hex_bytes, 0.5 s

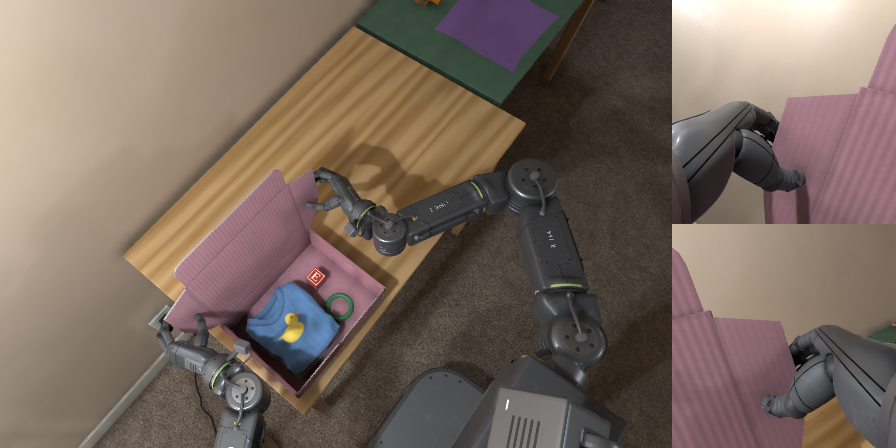R -92 911 470, -90 41 15, 1 -32 95, 40, tips 12 13 104, 18 65 105, 3 65 105, -11 66 102, -24 68 92. L -329 911 197, -31 41 86, 93 32 18, 39, tips 12 -14 105, 18 -66 105, 3 -66 105, -11 -66 102, -24 -68 92. Base. Camera 1116, -4 92 40, 100 4 0

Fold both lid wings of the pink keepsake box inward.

7DE76F7498008008008018008008008008008008008008008008008008008008007C68B670D8008008008248068077F3800800800800800800800800800800800800800800800
